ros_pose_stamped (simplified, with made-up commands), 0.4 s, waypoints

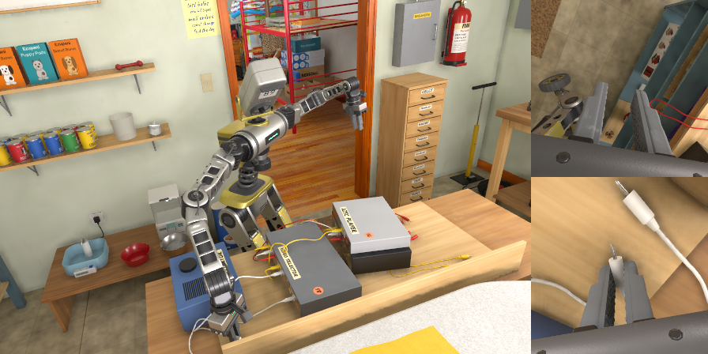R 344 -681 29, 7 4 -100, 8 -100 -3, 11. L 344 402 272, 16 5 -99, 88 -45 12, 24. Base. Camera 849 -1180 897, -50 73 -47, 85 51 -10
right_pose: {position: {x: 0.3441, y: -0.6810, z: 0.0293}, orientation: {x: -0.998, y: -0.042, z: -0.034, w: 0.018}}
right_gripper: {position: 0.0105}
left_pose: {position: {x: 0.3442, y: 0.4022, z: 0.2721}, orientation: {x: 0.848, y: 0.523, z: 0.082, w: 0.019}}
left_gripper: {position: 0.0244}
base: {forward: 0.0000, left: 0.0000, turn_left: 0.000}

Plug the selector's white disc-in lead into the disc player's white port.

right_pose: {position: {x: 0.3607, y: -0.6562, z: 0.0838}, orientation: {x: -0.998, y: -0.059, z: -0.034, w: 0.017}}
right_gripper: {position: 0.0005}
left_pose: {position: {x: 0.3441, y: 0.4024, z: 0.2721}, orientation: {x: 0.848, y: 0.523, z: 0.082, w: 0.019}}
